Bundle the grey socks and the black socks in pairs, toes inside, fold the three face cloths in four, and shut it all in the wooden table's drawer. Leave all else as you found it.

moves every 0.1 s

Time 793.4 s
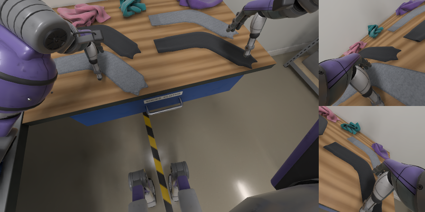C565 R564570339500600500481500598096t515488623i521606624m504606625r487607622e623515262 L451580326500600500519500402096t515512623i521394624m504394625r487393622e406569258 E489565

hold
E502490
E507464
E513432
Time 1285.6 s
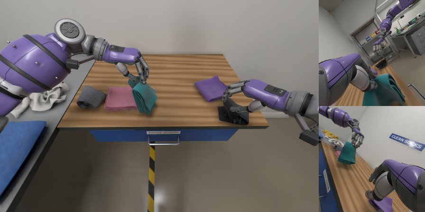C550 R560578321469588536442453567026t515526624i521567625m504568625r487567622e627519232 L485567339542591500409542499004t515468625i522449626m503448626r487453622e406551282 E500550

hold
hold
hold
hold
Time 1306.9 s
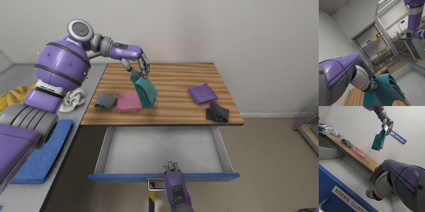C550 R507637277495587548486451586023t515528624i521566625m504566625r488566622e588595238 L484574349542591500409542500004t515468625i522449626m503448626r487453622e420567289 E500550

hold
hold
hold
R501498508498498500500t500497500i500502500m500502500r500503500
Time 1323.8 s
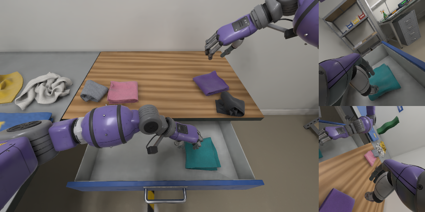C550 R557563362493591541401500484035t515522624i521572625m504572625r488572622e602528280 L531622297521598500402521500031t515476624i521431625m504430625r488430622e426575279 E500550

Re500506502 Le499508503
hold
R500501500e499504501 Le500504502
hold
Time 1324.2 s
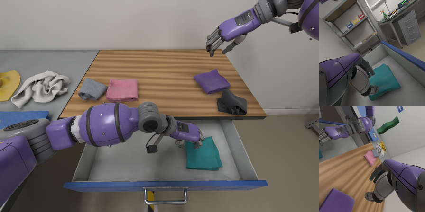C550 R555555367493591541401500483035t515522624i521572625m504572625r488572622e600522286 L529614302521598500402521500031t515476624i521431625m504430625r488430622e423569285 E500550

hold
hold
hold
L504503499
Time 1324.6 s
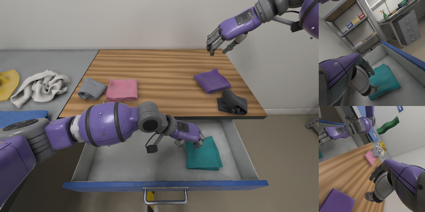C550 R556556364494591541401500485035t515522624i521572625m504572625r488572622e599523282 L528615300521598500402521502031t515476624i521431625m504430625r488430622e422570285 E500550

L508504499500500501500
L513507500500500502500
L516509500500500502500
L517511499500500502500
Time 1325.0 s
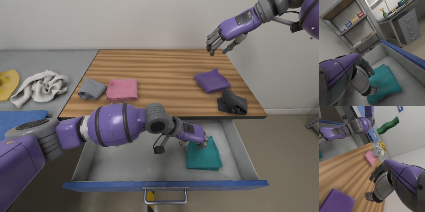C550 R556556364494591541401500485035t515522624i521572625m504572625r488572622e599523282 L533618299519598499402519502031t515476624i521431625m504430625r488430622e428572286 E500550

L518513499500500503500
L518514499500500503500
L517514500501501502500
L515515500501500503500
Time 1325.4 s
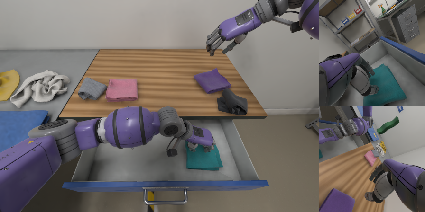C550 R556556364494591541401500485035t515522624i521572625m504572625r488572622e599523282 L541624299515599500401515502031t515476624i521431625m504430625r488430622e437575287 E500550

L514516499500500504500
L514518499500500504500
L513518500500500504500
L510518500500500503500
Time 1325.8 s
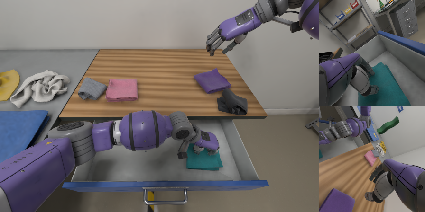C550 R556556364494591541401500485035t515522624i521572625m504572625r488572622e599523282 L547631299509600499400509502031t515476624i521431625m504430625r488430622e446576287 E500550

L507517500501500502500
L504514500
L502510500
L500507500
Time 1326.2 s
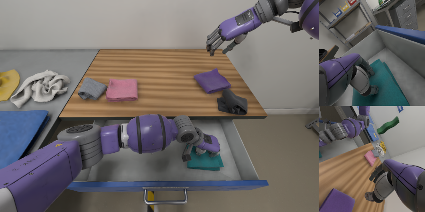C550 R555554367493591541401500483035t515522624i521572625m504572625r488572622e600521286 L549634301507600500400507500030t515476624i521431625m504431625r488430621e451576286 E500550

L499506500r500502500
Lt501495499i500501500m500501500r500505500
Lt501491499i500503500
Lm500501500
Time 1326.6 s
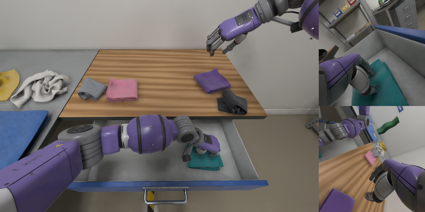C550 R555554367493591541401500483035t515522624i521572625m504572625r488572622e600521286 L550634301508600501400508500025t515472623i521433625m504432624r488434622e451576286 E500550

L498506500499500501500m500501500r500503500
Lt500497499r500503500
Lt500499500r500503500
hold
Lt500500501i500501500m500500501
Lt500501500
L499505500r500503499
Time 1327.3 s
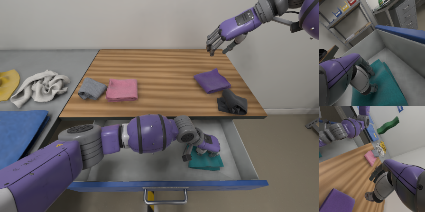C550 R555554367493591541401500483035t515522624i521572625m504572625r488572622e600521286 L550634301507600500400507500024t515472624i521433625m504433625r488435622e451576286 E500550

L500505500
L503504500
L506503500r500502500
L508503500i500499500
